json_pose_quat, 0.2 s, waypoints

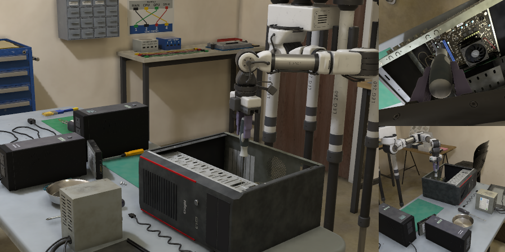R 608 143 230, 0 -1 -100, 29 96 -1, 31. Base. Camera 1837 1256 731, -64 -71 -28, -75 67 1
{"arm": {"position": [0.608, 0.143, 0.230], "rotation": [0.002, 0.145, 0.989, -0.004], "gripper": 0.031}, "base": [0.000, 0.000, 0.000]}

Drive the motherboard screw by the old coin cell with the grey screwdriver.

{"arm": {"position": [0.608, 0.142, 0.225], "rotation": [0.003, 0.154, 0.988, -0.007], "gripper": 0.022}}
